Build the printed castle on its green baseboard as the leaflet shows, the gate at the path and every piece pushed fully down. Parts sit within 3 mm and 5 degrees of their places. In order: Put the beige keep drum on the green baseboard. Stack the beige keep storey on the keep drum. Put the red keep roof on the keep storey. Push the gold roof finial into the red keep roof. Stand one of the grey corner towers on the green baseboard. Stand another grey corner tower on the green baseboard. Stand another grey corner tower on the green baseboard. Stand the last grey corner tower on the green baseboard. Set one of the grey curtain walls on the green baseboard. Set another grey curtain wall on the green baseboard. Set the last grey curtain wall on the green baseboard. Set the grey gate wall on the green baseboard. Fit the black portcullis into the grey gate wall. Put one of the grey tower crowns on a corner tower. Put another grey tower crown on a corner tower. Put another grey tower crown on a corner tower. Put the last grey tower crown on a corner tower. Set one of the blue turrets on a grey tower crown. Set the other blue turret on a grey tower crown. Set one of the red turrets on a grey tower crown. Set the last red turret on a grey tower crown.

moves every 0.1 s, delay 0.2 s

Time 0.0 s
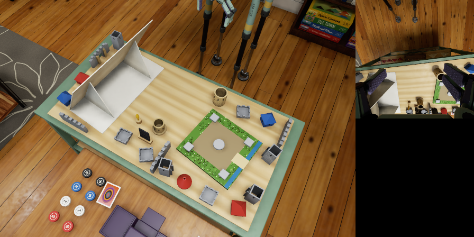C562 R530680457500600500579500439120e481661520

hold
R500497500
R500490500e500491500
R500483500e500482500
R500480500e499479500
R500483500e499482500
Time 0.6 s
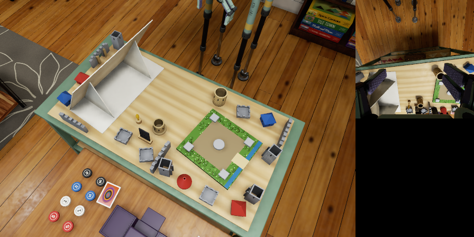C562 R530676457500600500579500439120e481657520

R500488500e500487500
hold
hold
hold
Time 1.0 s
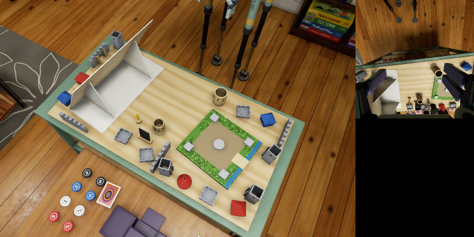C562 R530671457500600500579500439120e481652520

hold
R495500499499503500500
R487500499498508500500
R475501498497515499500
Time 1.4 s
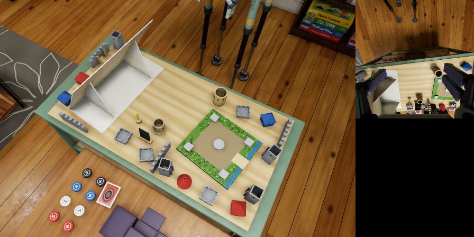C562 R529671457500600499578500438120e481652521

R465501496496522498500
R455501495495529497500
R448501494494533497500
R445501494493534496500
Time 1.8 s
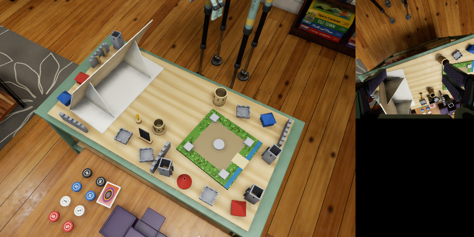C562 R515671455502600493554494416120e477653530

R446500494493534495500e496502528
R445500494494534495500
R445500494494534494500
R445501493493534493500
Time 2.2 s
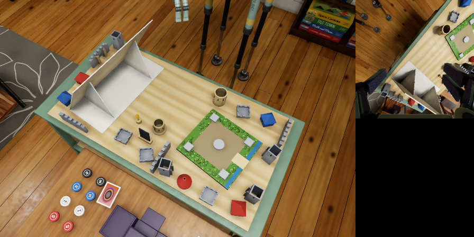C562 R491671453503598483504483402120e475655541

R447501493493533492500
R446501494494533490500
R445501494494533490500e494509500
R446501493494532489500e491515494
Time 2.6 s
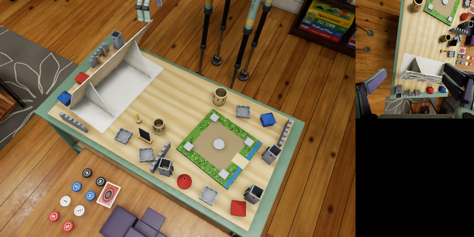C562 R466672450505596472453477415120e474657545

R447501493494532488500e493512491
R445502493495532487500
R448501493495530487500
R453501493495528488500
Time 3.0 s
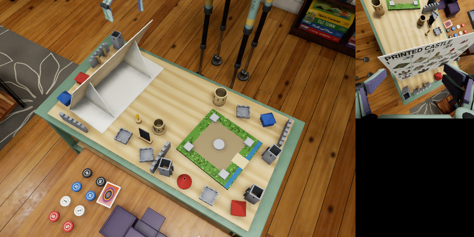C562 R442672448506592462415485450120e471662541

R461500494496523490500
R473500496497516493500
R486500497498508497500
R494499498499504499500
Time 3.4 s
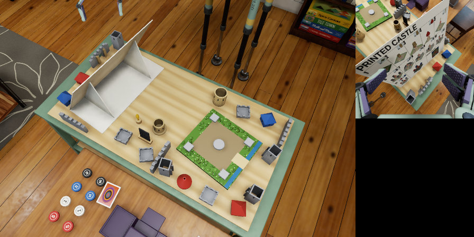C562 R425673446507589455401499483120e471663534

R497499498
hold
hold
hold
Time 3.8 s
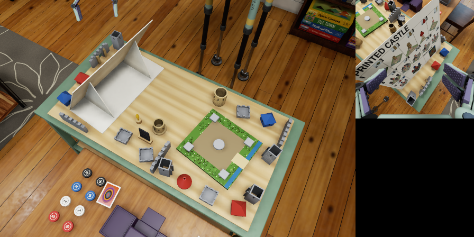C562 R423673445506588454401500487120e471663532

R506500498
R514500495501500501500
R527500491503499501500
R538500487505498501500
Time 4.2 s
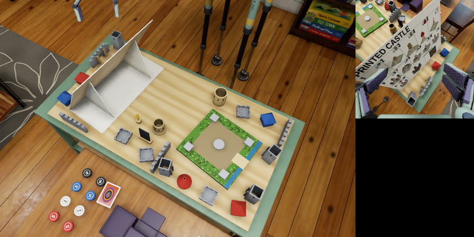C562 R426673444506589454401499487120e471663534

R545501484505497502500
R548502483506496502500
R549502483506497501500e502499488
R549501483505497501460e502501485
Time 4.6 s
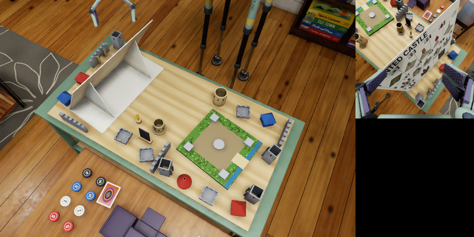C562 R445673437505592462402498483120e473660534

R549501483506497501460
R550501482506497502460
R547506483505497502460
R543512485505497501461e503503480
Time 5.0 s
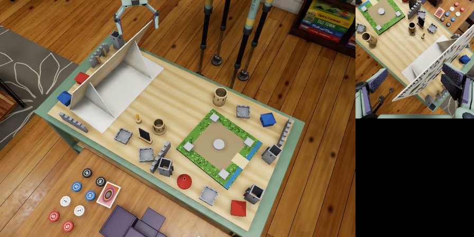C562 R467674430503595470402497479109e475658527

R542519486505497500500e499512477
R542525485505497501500
R542528485505497501500
R542528486505497501500
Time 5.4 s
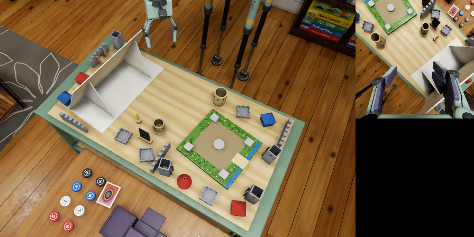C562 R486682423502597478403496474074e476661518

R541529486505497500500
R541528485504497500500
R542528485504497501500
R543529485505497501500
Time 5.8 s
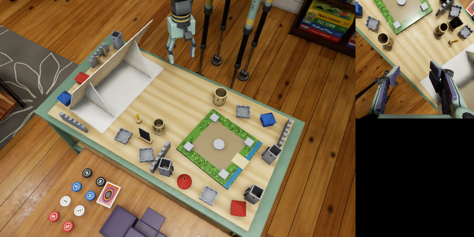C562 R504694416502599485405497470070e479663508

R541528486505498500500
R541528486505498500500
R541527486504497501500
R541528485504497501500
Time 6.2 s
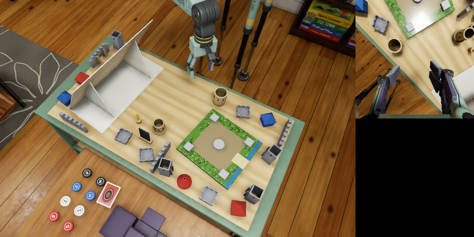C562 R523707410501600493406499466070e486666494

R536529487504498500500
R529527490503498500500
R518522494
R507513497
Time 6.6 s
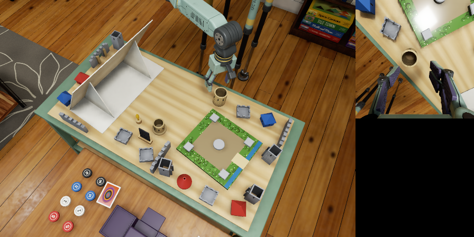C562 R539720404500600500407500462070e494671482

R501507499500500500500
R500504500
R500502500
hold
